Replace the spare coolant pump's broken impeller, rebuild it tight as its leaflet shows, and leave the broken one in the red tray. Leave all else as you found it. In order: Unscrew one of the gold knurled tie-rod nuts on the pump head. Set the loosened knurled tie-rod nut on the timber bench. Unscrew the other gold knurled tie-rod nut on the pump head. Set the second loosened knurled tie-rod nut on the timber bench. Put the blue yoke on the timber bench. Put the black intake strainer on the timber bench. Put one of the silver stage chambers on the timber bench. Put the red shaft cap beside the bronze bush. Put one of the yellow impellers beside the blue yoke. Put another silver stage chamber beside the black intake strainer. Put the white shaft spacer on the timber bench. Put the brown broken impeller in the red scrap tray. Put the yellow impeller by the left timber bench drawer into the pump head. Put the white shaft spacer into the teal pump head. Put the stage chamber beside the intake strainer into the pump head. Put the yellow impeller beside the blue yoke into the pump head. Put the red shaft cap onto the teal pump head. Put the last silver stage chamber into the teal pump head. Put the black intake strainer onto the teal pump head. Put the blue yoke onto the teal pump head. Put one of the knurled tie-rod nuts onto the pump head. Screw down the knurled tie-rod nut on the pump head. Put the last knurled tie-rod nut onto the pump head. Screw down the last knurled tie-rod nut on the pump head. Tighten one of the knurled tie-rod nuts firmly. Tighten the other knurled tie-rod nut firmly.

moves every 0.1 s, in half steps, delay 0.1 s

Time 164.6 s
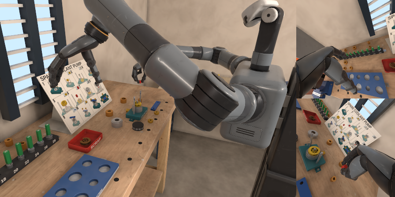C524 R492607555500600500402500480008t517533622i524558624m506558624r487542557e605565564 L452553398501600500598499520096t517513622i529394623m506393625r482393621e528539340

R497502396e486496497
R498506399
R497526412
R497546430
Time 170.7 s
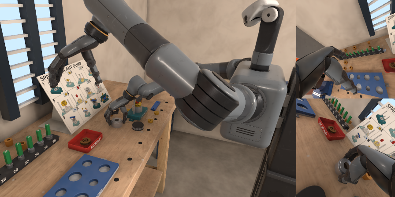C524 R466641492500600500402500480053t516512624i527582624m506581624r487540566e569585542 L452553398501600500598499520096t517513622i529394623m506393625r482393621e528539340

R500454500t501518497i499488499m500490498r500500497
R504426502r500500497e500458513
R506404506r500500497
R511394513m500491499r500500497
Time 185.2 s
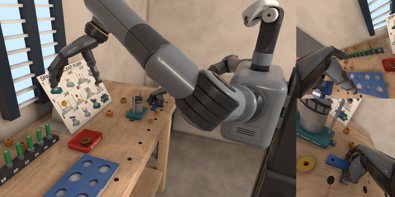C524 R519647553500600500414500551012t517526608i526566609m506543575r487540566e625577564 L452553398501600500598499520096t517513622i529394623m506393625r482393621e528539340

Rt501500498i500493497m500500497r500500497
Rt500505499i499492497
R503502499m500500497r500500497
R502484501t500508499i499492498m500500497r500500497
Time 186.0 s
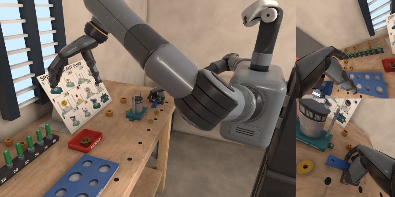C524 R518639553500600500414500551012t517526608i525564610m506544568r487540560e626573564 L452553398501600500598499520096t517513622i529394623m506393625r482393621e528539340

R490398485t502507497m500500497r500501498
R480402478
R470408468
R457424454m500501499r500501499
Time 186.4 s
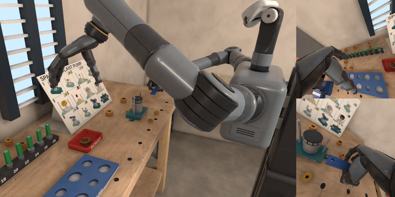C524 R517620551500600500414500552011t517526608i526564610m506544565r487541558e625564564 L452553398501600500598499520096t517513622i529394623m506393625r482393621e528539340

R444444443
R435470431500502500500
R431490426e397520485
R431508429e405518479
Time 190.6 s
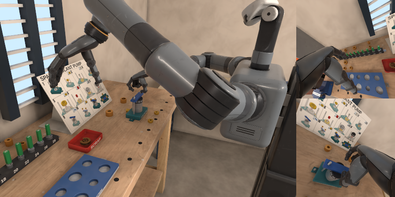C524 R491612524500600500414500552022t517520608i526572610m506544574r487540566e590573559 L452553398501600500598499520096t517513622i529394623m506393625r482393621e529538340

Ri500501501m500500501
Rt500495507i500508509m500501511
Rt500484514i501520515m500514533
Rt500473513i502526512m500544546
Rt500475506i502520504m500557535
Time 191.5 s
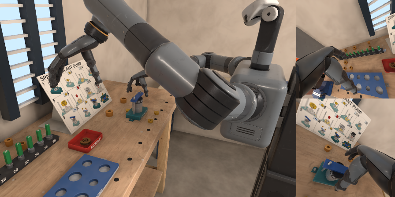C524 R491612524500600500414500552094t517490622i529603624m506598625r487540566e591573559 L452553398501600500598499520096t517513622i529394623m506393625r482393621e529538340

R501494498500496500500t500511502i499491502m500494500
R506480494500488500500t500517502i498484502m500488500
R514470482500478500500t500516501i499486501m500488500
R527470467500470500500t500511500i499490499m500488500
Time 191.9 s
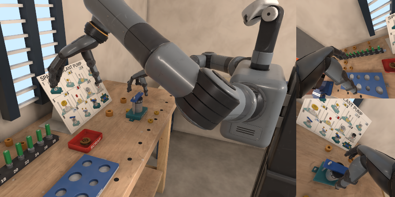C524 R491610524500600500412500548084t517497624i528597625m506599625r487540566e591572559 L452553398501600500598499520096t517513622i529394623m506393625r482393621e529538340

R538478455500464500500t500511500i499491499m500488500
R543492450500462500500t500509500i499490500m500488500
R544500448500462500500i500499500m500499500
R543510450500464500500t500499500i500499500m500499500
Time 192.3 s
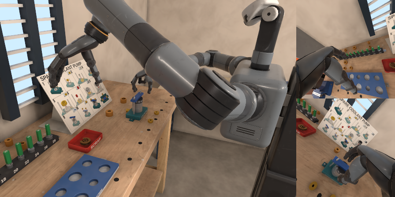C524 R498606515500600500403500524055t517512624i527583624m506584625r487540566e597570561 L452553398501600500598499520096t517513622i529394623m506393625r482393621e529538340

R539520453498462499500t500499500i500499500m500499500e528498508
R534534457498462499500t500505500i500495500m500495500r500500499
R527546467500462500500t500502500i500497500m500497500r500500501
R519558478500462500500t500504500i500498500m500498500r500500501
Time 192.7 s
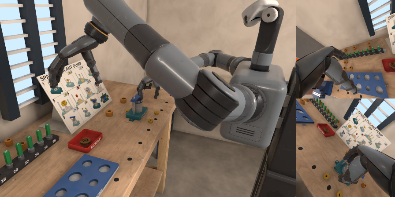C524 R506609506500600500400500500053t517512624i527582625m506583625r487540566e602570563 L452553398501600500598499520096t517513622i529394623m506393625r482393621e528539340

R511570488498468499500t500499500m500499500
R505582496498478499500
R500586500500486500500m500499500
R500574500
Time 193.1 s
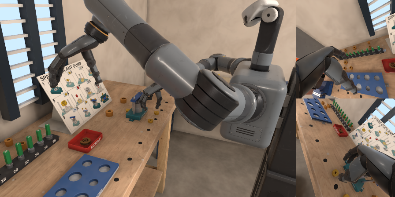C524 R509623501500600500403500474047t517516624i526579625m506580625r487540567e605576563 L452553398501600500598499520096t517513622i529394623m506393625r482393621e528539340

R500552500
R501526498
hold
hold
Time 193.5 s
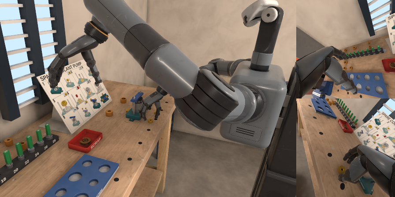C524 R509637501500600500405500470048t517515624i526579625m506579625r487540567e606582562 L452553398501600500598499520096t517513622i529394623m506393625r482393621e528539340

R503520504t500502500i500498500m500498500
R503538506t500507500i499493500m500493500
R503528504t500512500i499488500m500488500
R502508501t500511500i499488500m500488500
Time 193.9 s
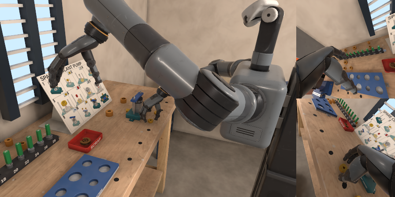C524 R510641502500600500405500470043t517517624i526576625m506576625r487540567e606584562 L452553398501600500598499520096t517513622i529394623m506393625r482393621e528539340

Rt500511500i499490500m500489500
Rt500503499i500498499m500499499r500500499
Rt501508497i500497498m500498498r500500497
R500498500t502515495i500494498m500496497
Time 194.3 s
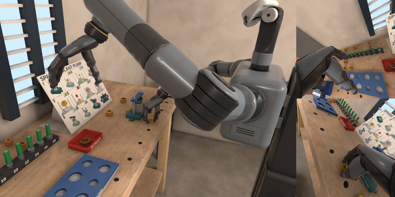C524 R510642502500600500405500470023t516526624i525566625m506565625r487540567e607585562 L452553398501600500598499520096t517513622i529394623m506393625r482393621e528539340

R500478500500496500500i499493498m500494498r500500497e497476505
R500452500500490500500t502515496i499490498m500492498r500500497e498462508
R497428501500478500500t501515496i499489497m500492497r500500497e497446510
R497410501500468500500r500500497
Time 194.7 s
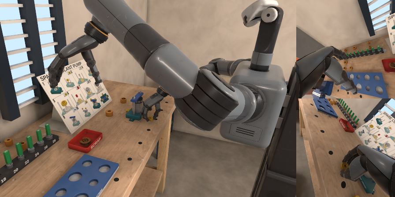C524 R510637502500600500406500467021t517528623i525567624m506566624r487540563e606581562 L452553398501600500598499520096t517513622i529394623m506393625r482393621e528539340

R494400503500464500500t502517495m500492497r500500497
R488400505500462500500
R482402508500460500500r500501498
R473404513500460500500
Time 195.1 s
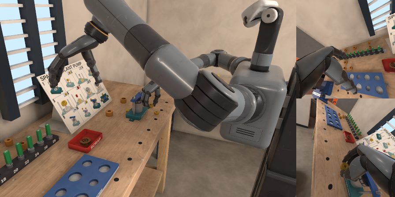C524 R508618503499600500417500444021t517528623i525566624m506565624r487540559e605568564 L452553398501600500598499520096t517513622i529394623m506393625r482393621e528539340

R455420521498460499500
R436444527498460499500r500501499
R423478534500462500500
R420510534501464498500
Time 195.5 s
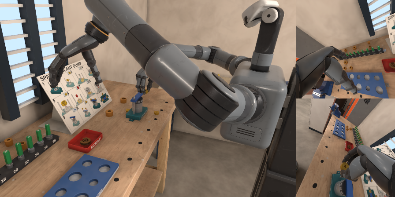C524 R499601507499600499437499422021t517528623i525566624m506565624r487541558e594564561 L452553398501600500598500520096t517513622i529394623m506393625r482393621e528539340

R447536524500472500500r500501499
R476542510502482501500e475516484
R495528504502492501500e491506495 Le501498498
hold
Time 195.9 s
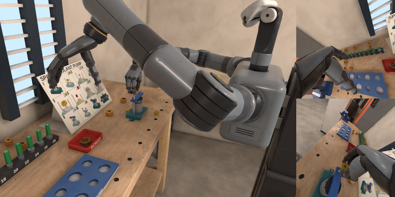C524 R487606512501600499455499411021t517528623i525566624m506565624r486542557e581569555 L451553398501600500598499520096t517513622i529394623m506393625r482393621e529538340

hold
R497498501
hold
R498500504
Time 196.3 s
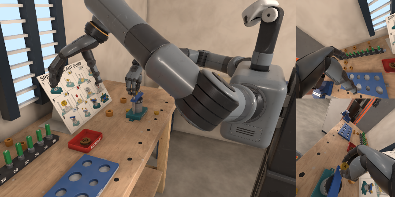C524 R487608512500600500456500410021t517528623i525566624m506565624r486543557e581569554 L452553398501600500598499520096t517513622i529394623m506393625r482393621e528539340

R497500505
R498506504
R500514500
R500520500
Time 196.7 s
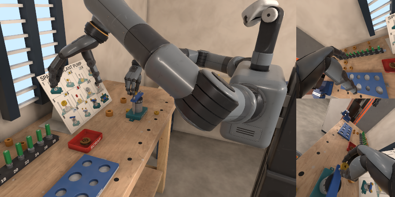C524 R487608513500600500456500410021t517528623i525566624m506565624r486543557e580569554 L452553398501600500598499520096t517513622i529394623m506393625r482393621e528539340

R500522500500506500500
R502516501500540500500
R501508503502578501500
R502500501500594500500
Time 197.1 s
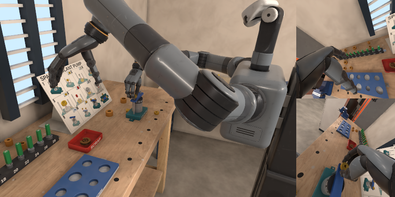C524 R487612513501600500451500413021t517528623i525566624m506565624r486543557e583571556 L452553398501600500598499520096t517513622i529394623m506393625r482393621e528539340

R502498501499594502500
R500498500499574502500e519508508
R500498500499538502500
hold
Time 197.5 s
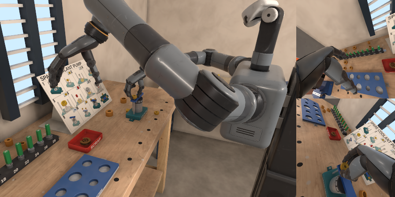C524 R487613512500600500406500466021t517528623i525566624m506565624r486543556e591569560 L452553398501600500598499520096t517513622i529394623m506393625r482393621e528539340

hold
hold
R499498502t501510498i500494499m500496499
R496498503t500501500i500499500m500499500
R494500503t500499500i500501500m500501500
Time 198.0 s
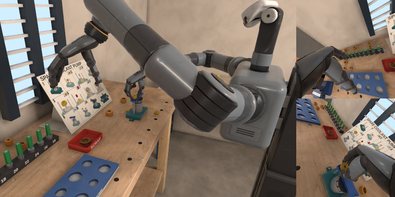C524 R487613512499600500405499470021t517527623i525566624m506565624r486543556e591570560 L452553398501600500598499520096t517513622i529394623m506393625r482393621e528539340

R491500504t500499500i500502500m500502500
R489500503t500500499i500503500m500503500
R487502502t499500499i500503500m500503500
R485502503t499495499i501508500m500509500r500499503
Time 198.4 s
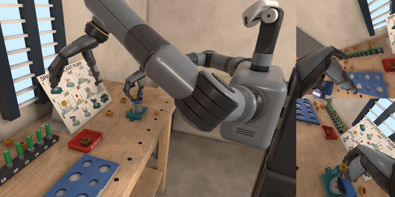C524 R486613513499600500405499470027t517523624i525568625m506566624r486543556e590570559 L452553398501600500598499520096t517513622i529394623m506393625r482393621e528539340

R483502502t499490499i501513500m500514500r500498506
R483502502t499484499i502516500m500517500r500497507
R484502505t500479499i502517500m500518500r500499506
R484502505t500481499i501516500m500517500r500500504
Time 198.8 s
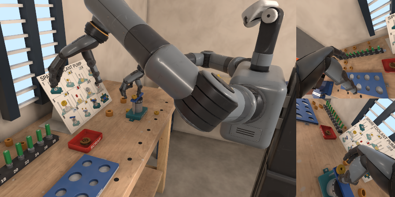C524 R483613513499600500405499470049t517512623i526579625m506578624r487541561e588570558 L452553398501600500598499520096t517513622i529394623m506393625r482393621e528539340

R485502503t501492500
R490500502t500500501
Rr500500501
R500500500
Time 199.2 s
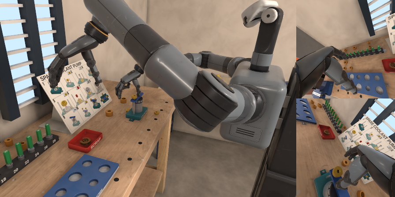C524 R479613514500600500405500470086t517494623i528597625m506597624r487540566e585571557 L452553398501600500598499520096t517513622i529394623m506393625r482393621e528539340

hold
R502500496
R501500480
R501500464501500498500
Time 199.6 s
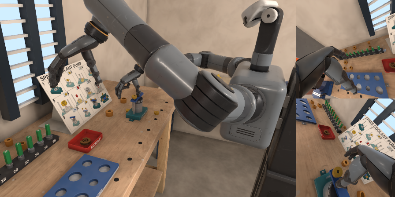C524 R479613514499600500405499470085t517496623i528597625m506598624r487540567e585571557 L452553398501600500598499520096t517513622i529394623m506393625r482393621e528539340

R496500457
R488500459
R472498467t502504501
R462498482t502507502
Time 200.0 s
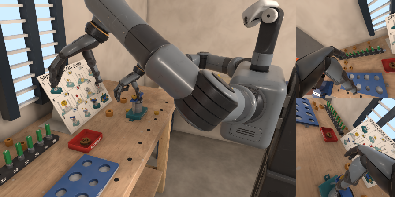C524 R479614507501600500405501470090t516491622i528597625m506598624r487540567e582572555 L452553398501600500598499520096t517513622i529394623m506393625r482393621e528539340

R459498505t500509502
R465500527t498509502
R483500541t495507501
R502502547t493503500
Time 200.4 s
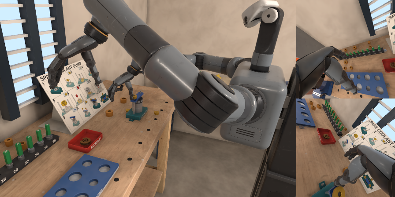C524 R471613505501600500405501470083t522498624i528597625m506598624r487540567e576572551 L452553397501600500598499520096t517513622i529394623m506393625r482393621e528539340

R524500536t495499499
R538500523t495494499 L504498502
R541500499t498488498 L504498502
R537502477t502485498
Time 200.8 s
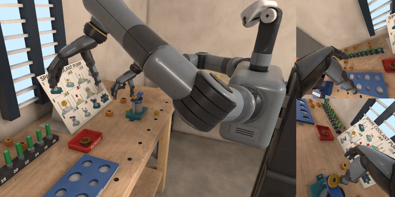C524 R475613513500600500405500470074t512507625i528597625m506598624r487540567e580572554 L451553398501600500598499520096t517513622i529394623m506393625r482393621e528539340

R520500459t506487498e500496500 L505498496
R500498453t509493500
R478498461t508499501
R460498477t506503501 L497502494
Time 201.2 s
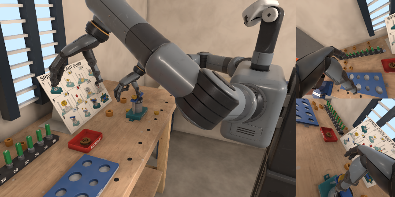C524 R478613506500600500405500470093t516488622i528597625m506598624r487540567e582571555 L452553398500600500598500520096t517513622i529394623m506393625r482393621e528539340

R460500503t503506502
R468502526t500507502 L498500504
R487500541t497506501 L501500507
R506500548t494505501
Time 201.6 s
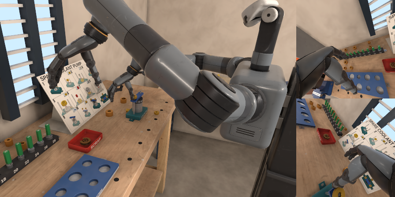C524 R471613505501600500405501470088t525493623i528597625m506598624r487540567e575572551 L452553397501600500598499520096t517513622i529394623m506393625r482393621e529539340

R525504543t492499499 L502498505
R539504528t491493498 L502498505
R546506504t491485497 L503496506
R545506483t496478497
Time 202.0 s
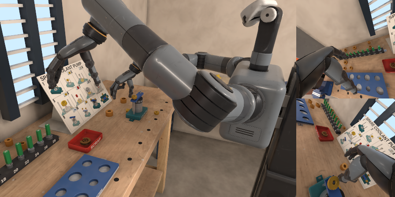C524 R474613512500600500404500470068t514513625i528597625m506598624r487540567e580571554 L451554398501600500598499520096t517513622i529394623m506393625r482393621e528539340

R529504463t502477497
R504500450t508486498e484496491 L506498492
R478500461t507494499e475498484
R459500478t505499500e467502478 L496504491
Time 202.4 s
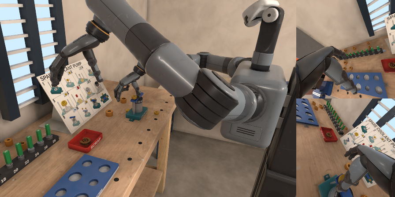C524 R479614507500600500405500470092t513488621i528597625m506598624r487540567e582572555 L452553399500600500598500519096t517513622i529394623m506393625r482393621e528539340

R460502503t503503501e474502481 L496502498
R468502526t500507502e487500491
R486500543t496509502e501496503 L499498506
R503502549t494509502 L499498506
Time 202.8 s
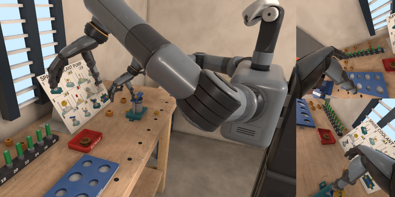C524 R471613505501600500404501471093t528488622i528597625m506598624r487540567e575572551 L452553397501600500598499520096t517513622i529394623m506393625r482393621e529539340

R519504549t489507502
R535510544t486499500 L498500512
R545512538500498500500t486490499
R547512534t484480497 L506496510
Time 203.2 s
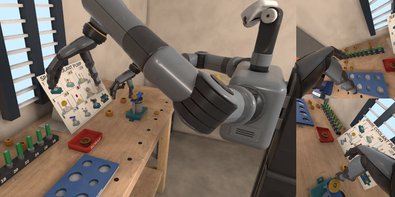C524 R473612510500600500404500471063t524518625i528597625m506598624r487540567e579571554 L451554397501600500598499520096t517513622i529394623m506393625r482393621e528539340

R539514525t486469496
Rt495469494
R505498498t504493499 L505498496
R496500491500498500500t507503501 L497502489
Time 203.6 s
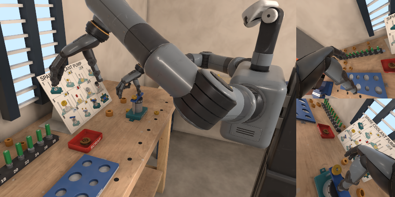C524 R480613516500600500404500471089t509492622i528597625m506598624r487540567e586571557 L452553400501600500598500519096t517513622i529394623m506393625r482393621e527539341

R493502492t507507502 L496504491
hold
R503500499 L504498502
R504498484
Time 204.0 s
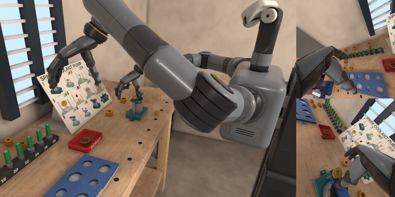C524 R479614514500600500404500470085t516496623i528597625m506598624r487540567e585571557 L452553398501600500598499520096t517513622i529394623m506393625r482393621e528539340

R501500464
R493500458 L497502501
R486500458t501501501
R473500470t501504501
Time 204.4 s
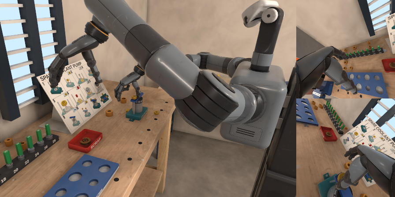C524 R479614508500600500404500470088t516493622i528597625m506598624r487540567e583572556 L452553398501600500598499520096t517513622i529394623m506393625r482393621e528539340

R461500484500500500500t501506502
R459498505t499508502
R466500525t497508502 L497500501
R484500539t495506501
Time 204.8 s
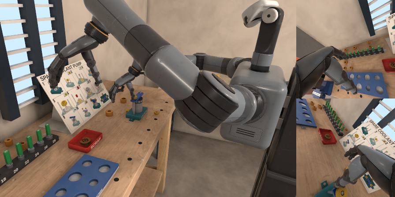C524 R473614504501600500405500470087t521494624i528597625m506598624r487540567e576573551 L452553397501600500598499520096t517513622i529394623m506393625r482393621e528539340

R503500545
R524500536t497498499e528490520 L503498506
R538500523t496493498e533490522
R543502500t498487498
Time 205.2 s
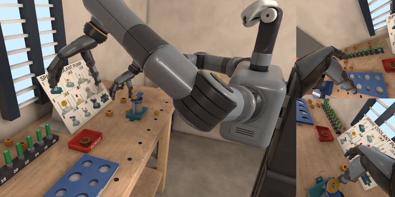C524 R472614512500600500405500470071t515509625i528597625m506598624r487540567e578572553 L451553398501600500598499520096t517513622i529394623m506393625r482393621e528539340

R539502478t502484498
R522500459t507485498 L505498496
R499498452t510492499
R477498458t509498500
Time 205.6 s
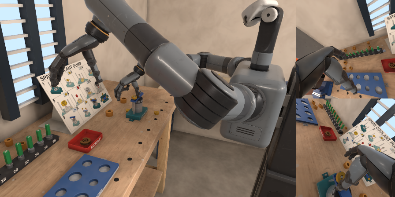C524 R479614510500600500405500470089t511492622i528597625m506598624r487540567e583572555 L452553399501600500598499519096t517513622i529394623m506393625r482393621e528539340

R460500477t505502501 L497502494
R460502503500500500500t502504501
R467500523t500505501 L500500504
R473498533t497505501
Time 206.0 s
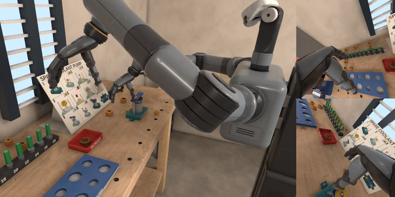C524 R472614504501600500405500470091t522490622i528597625m506598624r487540567e576572551 L452553397501600500598499520096t517513622i529394623m506393625r482393621e529539340

R476498537t494505501 L502498505
R500500543t494502500
R525500547
R526500532t498500500
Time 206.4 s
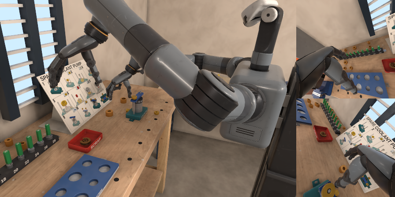C524 R468614511500600500405500470085t519496624i528597625m506598624r487540567e575572551 L452553398501600500598499520096t517513622i529394623m506393625r482393621e528539340

hold
hold
hold
hold
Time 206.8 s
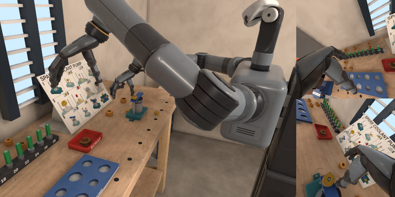C524 R472614515500600500405500470085t517496623i528597625m506598624r487540567e579572553 L452553398501600500598499520096t517513622i529394623m506393625r482393621e528539340

L500500500
R502494501t500503500i500497500m500497500
R502474501t500509500i499492500m500491500
R508452502500496500500t500512500i499488500m500488500e506472506
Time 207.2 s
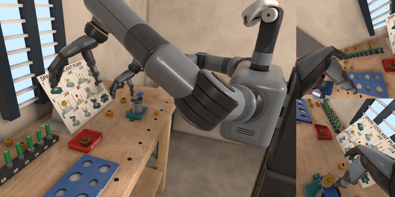C524 R471614515500600500405500470083t517497624i528597625m506597624r487540567e579572553 L452553398501600500598499520096t517513622i529394623m506393625r482393621e528539340

R539450507500488500500t500512500i499488500m500488500
R572458514500482500500t500503500i500499500m500497500
R593478521500480500500t500506500i500498500m500497500r500500499
R601492523500478500500t500501500i500498500m500498500r500499500
